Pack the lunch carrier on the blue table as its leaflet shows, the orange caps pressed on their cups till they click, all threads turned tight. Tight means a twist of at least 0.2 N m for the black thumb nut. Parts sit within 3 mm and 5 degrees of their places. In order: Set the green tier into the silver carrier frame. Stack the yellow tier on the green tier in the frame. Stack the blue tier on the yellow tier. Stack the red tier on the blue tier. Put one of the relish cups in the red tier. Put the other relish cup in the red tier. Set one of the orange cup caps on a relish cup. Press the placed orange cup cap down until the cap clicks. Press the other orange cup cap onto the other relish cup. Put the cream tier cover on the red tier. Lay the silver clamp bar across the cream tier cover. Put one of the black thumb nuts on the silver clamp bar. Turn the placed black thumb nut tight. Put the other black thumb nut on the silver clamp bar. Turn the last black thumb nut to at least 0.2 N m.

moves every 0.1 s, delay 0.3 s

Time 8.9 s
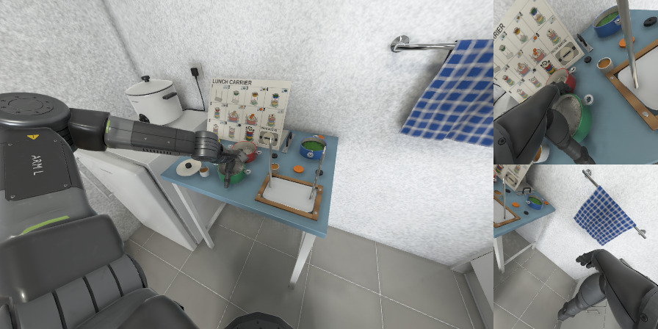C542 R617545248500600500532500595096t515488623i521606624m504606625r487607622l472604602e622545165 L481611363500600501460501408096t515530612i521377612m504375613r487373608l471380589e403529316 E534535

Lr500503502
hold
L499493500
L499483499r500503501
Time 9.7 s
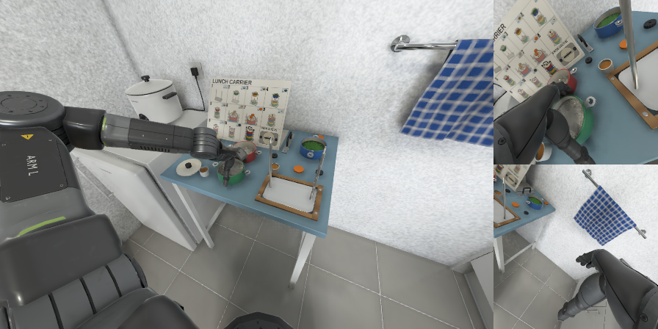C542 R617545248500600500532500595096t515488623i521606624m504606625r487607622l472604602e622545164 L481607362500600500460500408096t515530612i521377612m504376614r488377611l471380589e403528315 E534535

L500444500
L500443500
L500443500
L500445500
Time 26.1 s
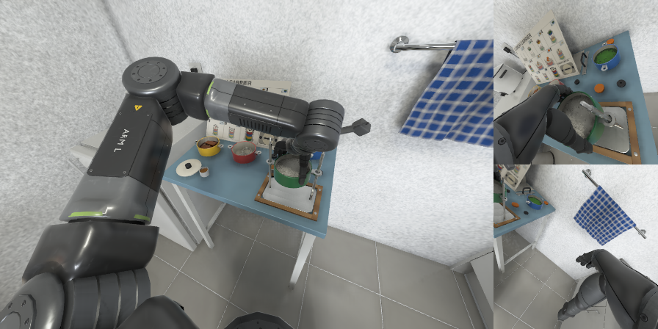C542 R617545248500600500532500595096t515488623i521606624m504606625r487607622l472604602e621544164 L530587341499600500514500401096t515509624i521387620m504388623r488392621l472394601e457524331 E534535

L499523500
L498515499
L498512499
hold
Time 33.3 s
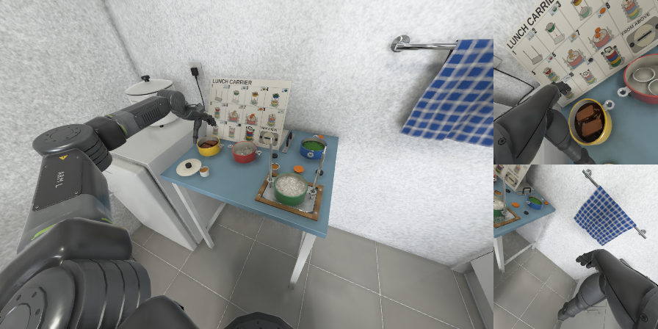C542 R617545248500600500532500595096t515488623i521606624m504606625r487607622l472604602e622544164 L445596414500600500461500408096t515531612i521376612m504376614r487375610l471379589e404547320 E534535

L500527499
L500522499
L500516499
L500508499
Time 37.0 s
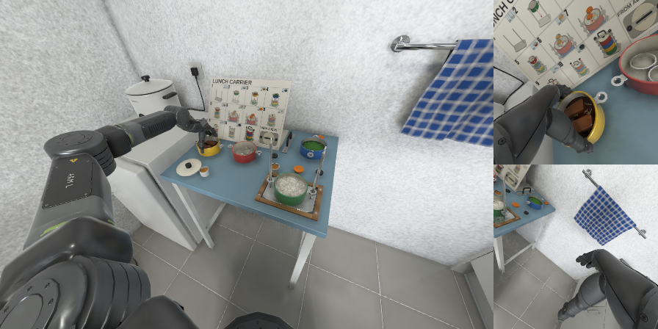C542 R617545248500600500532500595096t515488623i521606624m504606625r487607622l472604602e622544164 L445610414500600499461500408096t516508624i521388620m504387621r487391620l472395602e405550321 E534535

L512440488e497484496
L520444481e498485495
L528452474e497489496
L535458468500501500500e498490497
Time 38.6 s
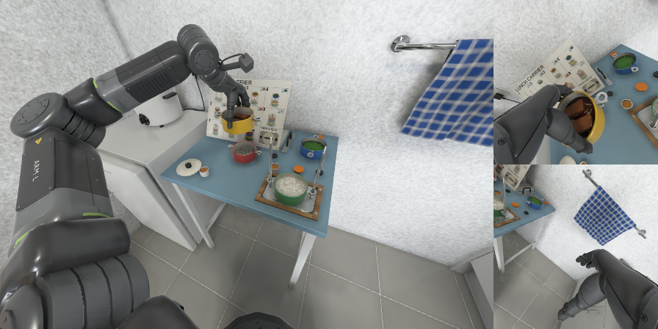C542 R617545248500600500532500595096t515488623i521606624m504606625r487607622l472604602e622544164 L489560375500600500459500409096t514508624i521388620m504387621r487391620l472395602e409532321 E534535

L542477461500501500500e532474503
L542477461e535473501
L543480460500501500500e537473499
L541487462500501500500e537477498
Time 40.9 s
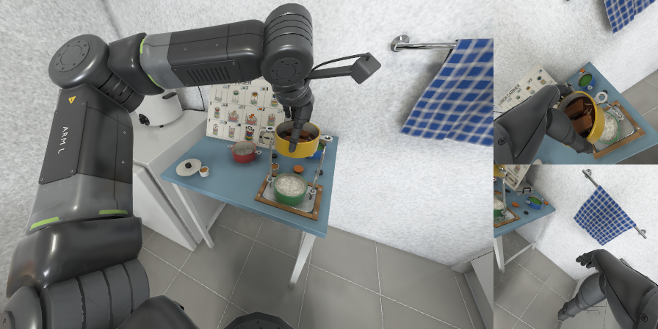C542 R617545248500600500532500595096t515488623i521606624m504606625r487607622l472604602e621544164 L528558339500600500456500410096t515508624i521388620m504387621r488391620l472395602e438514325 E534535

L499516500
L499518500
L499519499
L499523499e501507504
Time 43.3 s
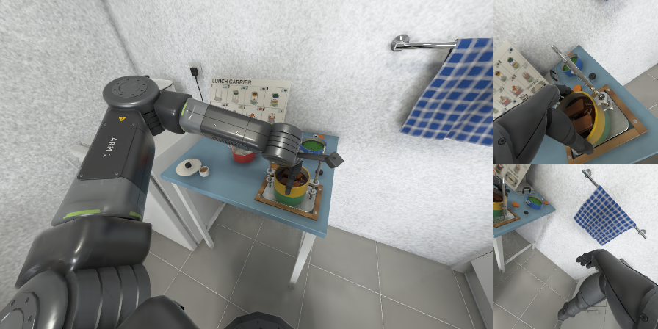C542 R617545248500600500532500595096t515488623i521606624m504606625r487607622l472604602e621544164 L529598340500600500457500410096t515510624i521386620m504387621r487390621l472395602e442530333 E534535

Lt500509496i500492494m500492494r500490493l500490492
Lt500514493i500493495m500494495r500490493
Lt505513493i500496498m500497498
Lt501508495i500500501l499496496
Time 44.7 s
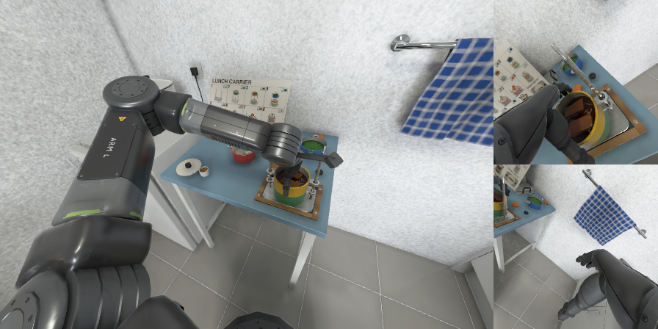C542 R617545248500600500532500595096t515488623i521606624m504606625r487607622l472604602e621544164 L529598340500600500457500410096t514527614i521379615m504379616r487378612l471382591e442530333 E534535

L507455503500509500500
L512464506500515500500
L519478510500521500500
L524488512500527499500
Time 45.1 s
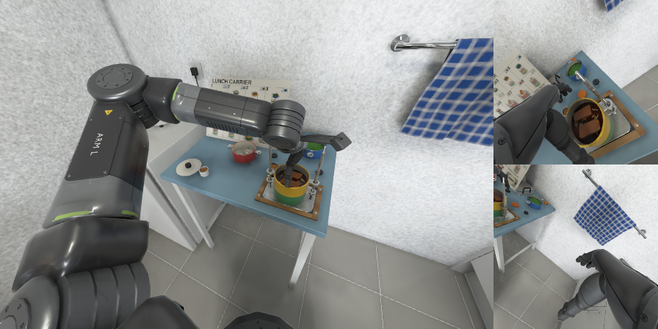C542 R617545248500600500532500595096t515488623i521606624m504606625r487607622l472604602e621544164 L530585340500600500455500410096t514527614i521379615m504379616r487378612l471382592e440524330 E534535

L529498514500532499500e511511506
L532505515500536499500
L533511515501538500500
L534515516500538499500
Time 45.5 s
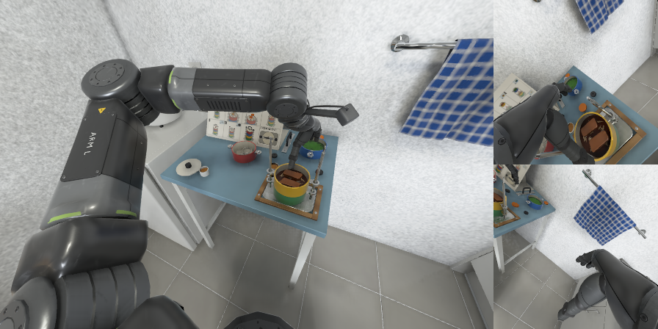C542 R617545248500600500532500595096t515488623i521606624m504606625r487607622l472604602e621544164 L537575343500600500434499425096t514527614i521379615m504379616r487378612l471382592e441524330 E534535

L535515516500538499500
L534515516500538499500
L533515515501538499500
L531514515501536499500
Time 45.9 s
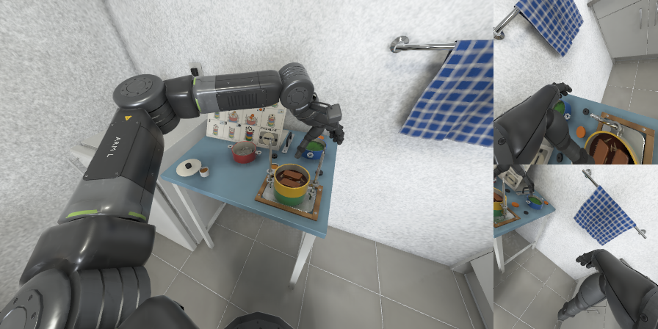C542 R617546248500600500532500595096t515488623i521606624m504606625r487607622l472604602e621545164 L550579349499600500406499465096t514527614i521379615m504379616r487378612l471382592e449532334 E534535

L526512512501530499500
L519508509501522499500
L509504505501512499500
hold
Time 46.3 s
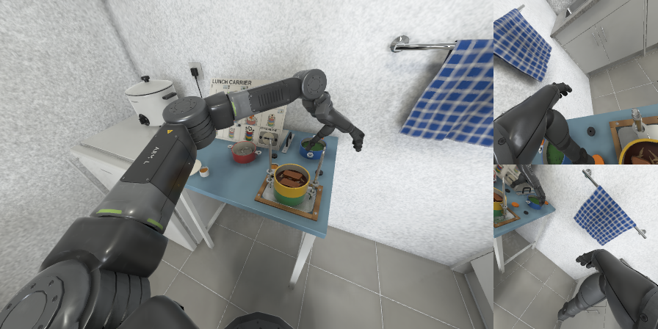C542 R617545248500600500532500595096t515488623i521606624m504606625r487607622l472604602e621544164 L562584355499600500400500509096t514527614i521379615m504379616r487378612l471382592e468544335 E534535

L498499500500501500500
hold
hold
hold
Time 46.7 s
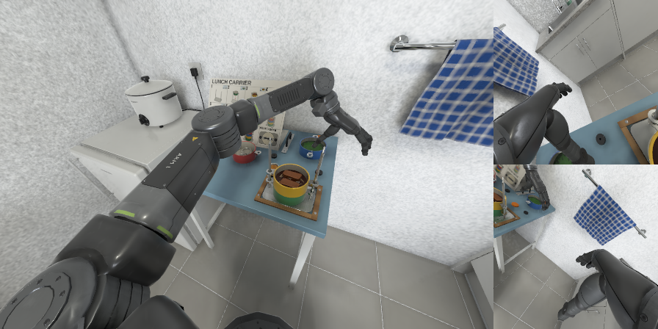C542 R617546248500600500532500595096t515488623i521606624m504606625r487607622l472604602e621544164 L568587358500600500406500535096t514527614i521379615m504379616r487378612l471382592e479547332 E534535

B502503499
B507511497
B515523493
B523535489
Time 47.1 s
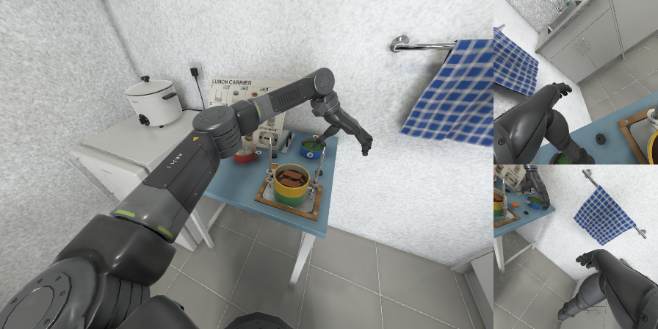C542 R617545248500600500532500595096t515488623i521606624m504606625r487607622l472604602e621544164 L568587358500600500406500535096t514527614i521379615m504379616r487378612l471382592e480548332 E534535

B529545486
B533550485
B534551485
B533550484
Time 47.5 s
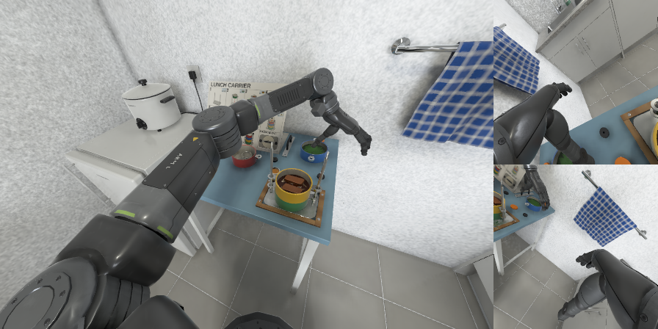C541 R616546249500600501532499595096t515488623i521606624m504606625r487607622l472604602e620544167 L568587359500600500406500535096t514527614i521379615m504379616r487378612l471382592e479548334 E534535

B530545486
B524537488
B517526492
B510515495
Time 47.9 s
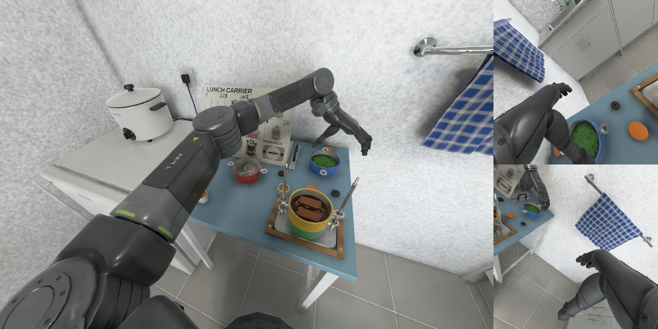C542 R617545248500600500532500595096t515488623i521606624m504606625r487607622l472604602e620544166 L568588358500600499406500535096t514527614i521379615m504379616r487378612l471382592e480548334 E534535

hold
hold
hold
hold
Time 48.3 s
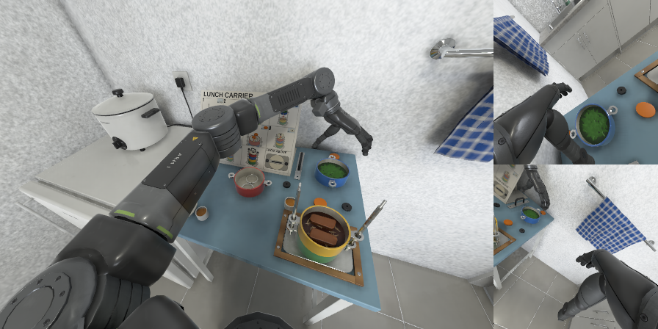C542 R617545247500600500532500595096t515488623i521606624m504606625r487607622l472604602e622544162 L568587357500600499406501535096t514527614i521379615m504379616r487378612l471382592e480547331 E534535

hold
L498500502
hold
hold
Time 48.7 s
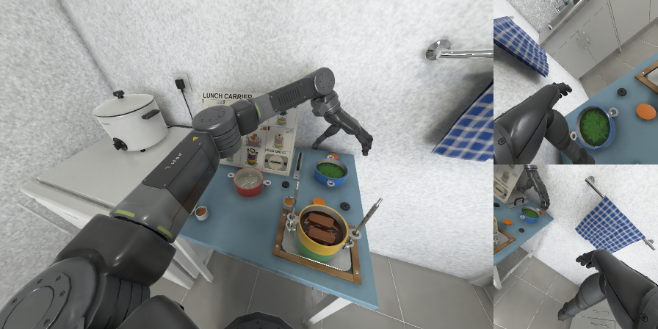C541 R617546248500600501532500595096t515488623i521606624m504606625r487607622l472604602e621545164 L568587358500600500406500535096t514527614i521379615m504379616r487378612l471382592e480547332 E534535

hold
hold
hold
L497509500t501504498i500497498m500497498r500497498l499497497
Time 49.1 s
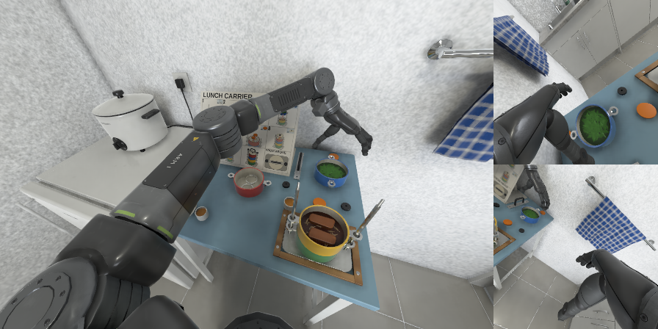C542 R617545248500600500532500595096t515488623i521606624m504606625r487607622l472604602e621544164 L568587358500600500406500535096t514527614i521379615m504379616r487378612l471382592e480547332 E534535

L496519501
L495526501i500498498
L495522501500499500500m500499499
L496514500
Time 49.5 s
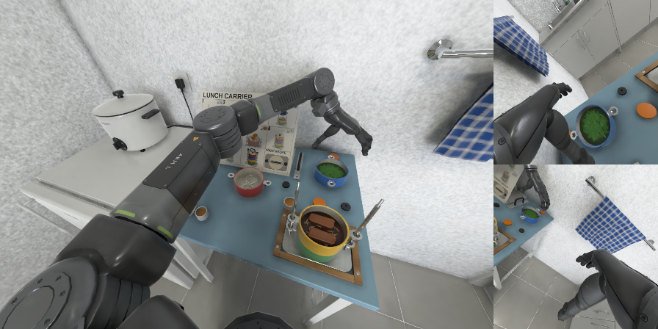C542 R617545248500600500532500595096t515488623i521606624m504606625r487607622l472604602e621544164 L568588358500600500406500535096t514527614i521378615m504378615r487377612l471382591e480548332 E534535

hold
L499500500
hold
hold
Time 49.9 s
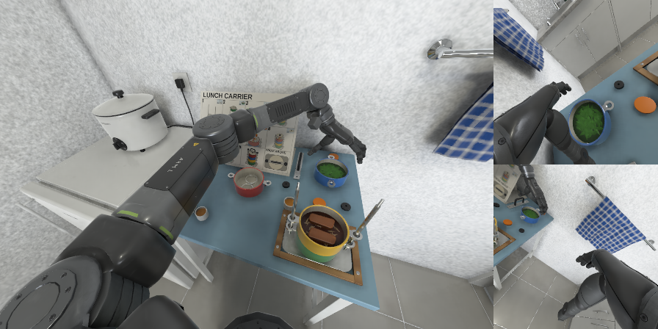C542 R617545248500600500532500595096t515488623i521606624m504606625r487607622l472604602e621544164 L567596358500600500406500534096t515530612i521377613m504376614r487375610l471379589e478553333 E534535

hold
L499510499
L499520499
L499527499500501500500
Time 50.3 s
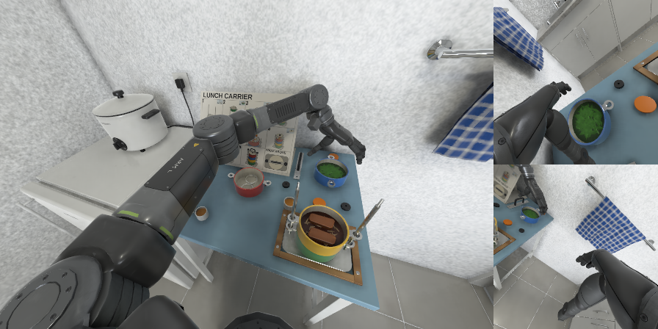C542 R617545248500600500532500595096t515488623i521606624m504606625r487607622l472604602e621544164 L567597359500600500406500534096t515530612i521376613m504376613r487375610l471379589e478553333 E534535

L499525500
L499521500e501508499
L498515500e499505499
L498507500
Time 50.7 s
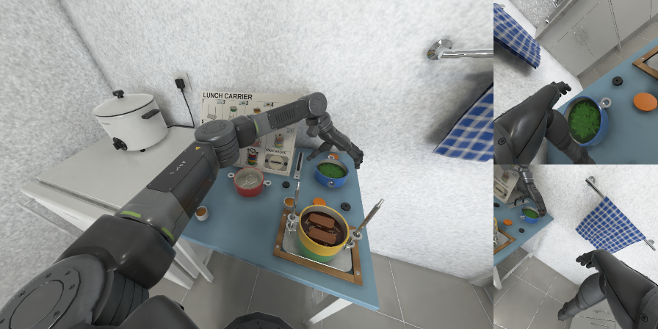C542 R617545248500600500532500595096t515488623i521606624m504606625r487607622l472604602e621544164 L567604359500600500406500534096t515530612i521376613m504376613r487375610l471379589e478557333 E534535

hold
L499500499
hold
hold
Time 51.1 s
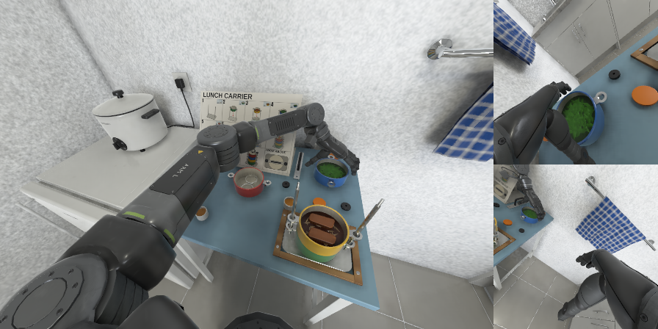C542 R617545248500600500532500595096t515488623i521606624m504606625r487607622l472604602e621544164 L567611359500600500406500535096t515530612i521376613m504376613r487375610l471379589e478559333 E534535

Lt500495503i500506504m500505504r500506504l501505505
hold
Li500505504m500505504r500506504l501505505
Li500504503m500505503r500505503l501505504
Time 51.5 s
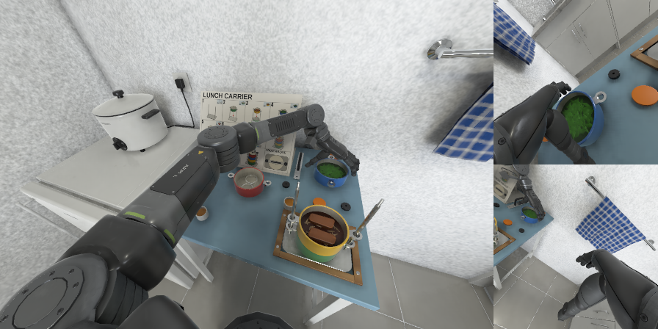C542 R617545248500600500532500595096t515488623i521606624m504606625r487607622l472604602e621544164 L567611358500600500406500535096t515530612i521376613m504376613r487375610l471379589e478560333 E534535

Li500504503m500505503r500504503l500505504
Lt500498501i500506503m500505503r500504503l500505504
Lt500497502i500504502m500504503r500504503l500505504
Lt500496503i499500500m500504503r500505503l500505503
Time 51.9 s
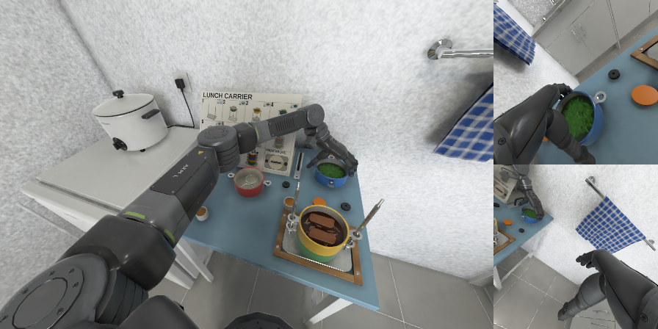C542 R617545248500600500532500595096t515488623i521606624m504606625r487607622l472604602e621544164 L567611358500600500406500535096t515526615i521382617m504381618r487382614l472385594e478560333 E534535

Lt500496503i500498499m500505503r500505503l500505503
Lt500495502m500501500r500505503l500505503
Lt500496502m500500499r500505502l500502502
Lt501494503r500506501
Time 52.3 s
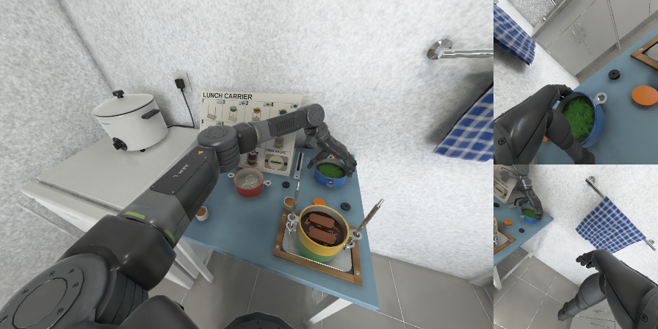C542 R617545248500600500532500595096t515488623i521606624m504606625r487607622l472604602e621544164 L567611358500600500406500535096t515522618i521387620m504387622r487388619l472393600e478560333 E534535

Lr500501500l500501501
Lt500495502l500502501
Lt500495501i500503501m500501500r500497499l500497498
Lt500482503i500510503m500505501
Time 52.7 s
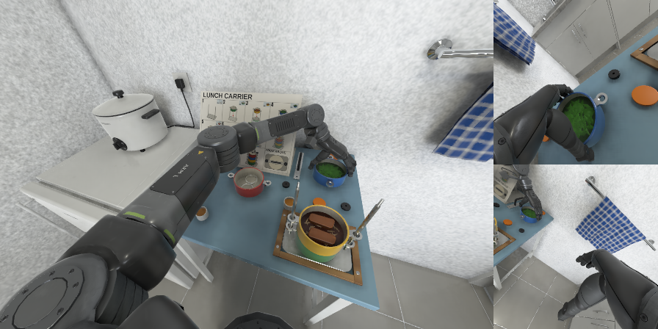C542 R617545248500600500532500595096t515488623i521606624m504606625r487607622l472604602e621544164 L567611358500600500406500535096t515517621i521385619m504388622r487393621l472396603e478560333 E534535

Lt500470504i499515505m500509502r501503501
Lt500468503i499515505m500510502r501505501
Lm500511502
Lr500505501
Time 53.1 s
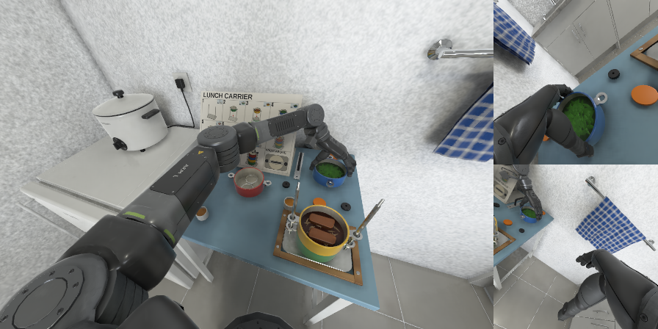C542 R617545248500600500532500595096t515488623i521606624m504606625r487607622l472604602e621544164 L567611359500600500406500535096t515511623i521388620m504388622r487391620l472395602e478560333 E534535

Lr500504501
Lm501511502
L499499500
L499497500
L499486500
L499472499
L498455497501498499500
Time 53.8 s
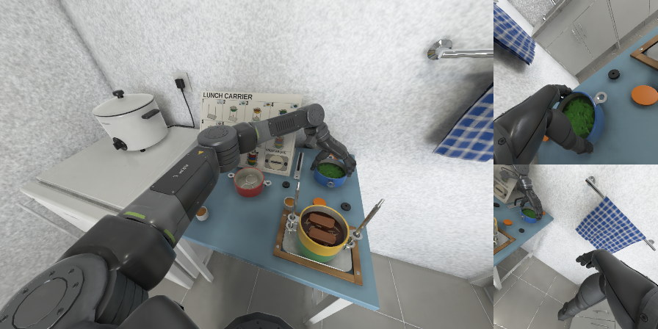C542 R617545248500600500532500595096t515488623i521606624m504606625r487607622l472604602e621544164 L567611359500600500406500535096t516509623i521389620m504388622r487392620l472394601e478560333 E534535

L495446493501495500500
L492443486500490500500e479467504
L489446478500484500500e471466505
L485455471500479499500e463465504
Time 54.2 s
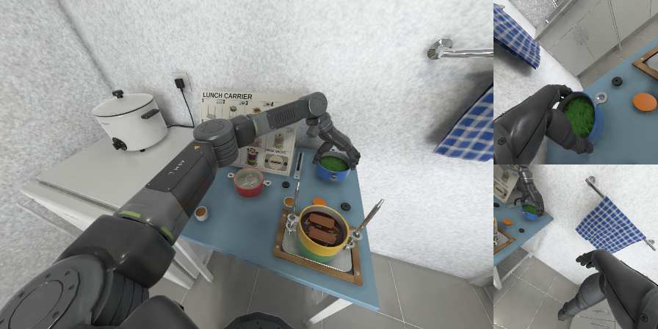C542 R617545248500600500532500595096t515488623i521606624m504606625r487607622l472604602e621544164 L567602358500600500406500534096t516508623i521389620m504388622r487391620l472394601e477555333 E534535

L483464466500475499500t499471502r501505502e461466501
L482472464499474499500
L482479463499474500500
L482482463499473500500t498471502r501507502
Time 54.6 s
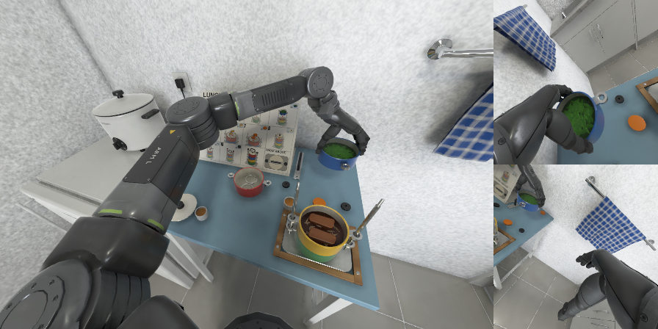C542 R617545248500600500532500595096t515488623i521606624m504606625r487607622l472604602e621545164 L563581349500600501401500511096t516508623i521389620m504388622r487391620l472394601e466543335 E534535

L482483462499472500500
L482484463499472500500e491467488
L482484463499473500500e496466486
L482484463499473500500
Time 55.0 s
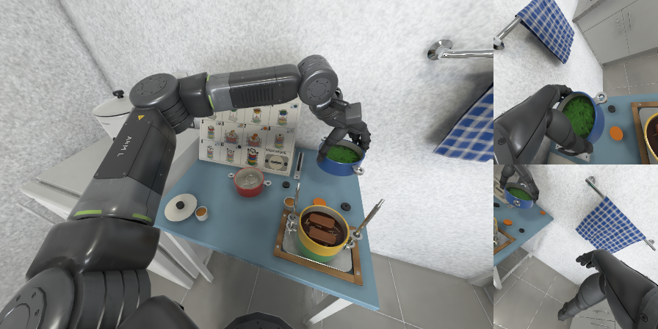C542 R617546248500600500532500595096t515488623i521606624m504606625r487607622l472604602e621545164 L557573335500600501403500476096t516508623i521389620m504388622r487391621l472394601e455530333 E534535

L482484463499473500500
L482484463499473500500
L483484463500473500500
L482484463500473500500e517467476
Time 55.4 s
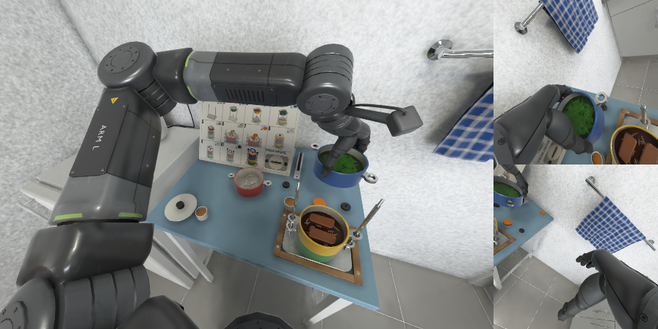C542 R617545248500600500532500595096t515488623i521606624m504606625r487607622l472604602e621545164 L550568321500600500418500443096t515508623i521389620m504388622r487391621l472394601e452518329 E534535

L482485464500473501500e518467474
L484486467499476501500e517471475
L487488473499480501500
L492492484499488500500
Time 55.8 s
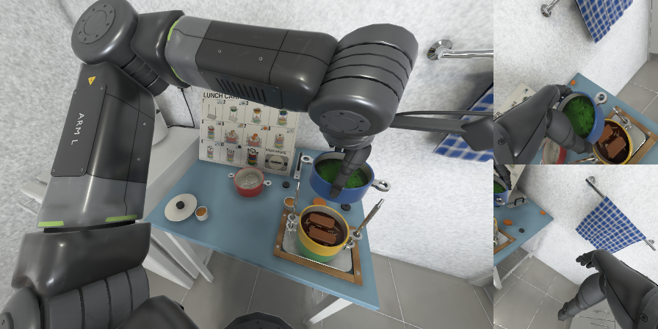C542 R617546248500600500532500595096t515488623i521606624m504606625r487607622l472604602e621545164 L543562307501600501444501417096t515508623i521389620m504388622r487391621l472394601e456506321 E534535

hold
hold
L498499500500500501500
hold
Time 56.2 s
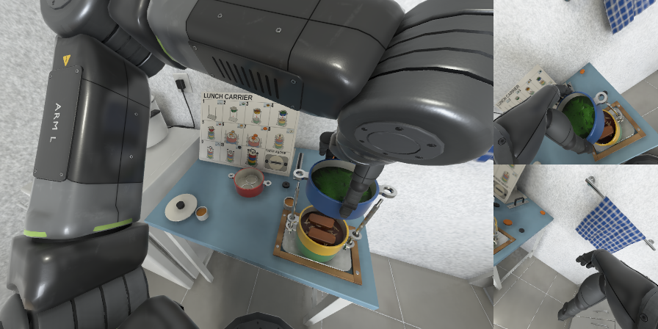C541 R617546249500600500532500595096t515488623i521606624m504606625r487607622l472604602e621545165 L540559298501600500464501407096t515508623i521389620m504388622r487391621l472394601e462498314 E534535

hold
hold
L500504500
L500510501
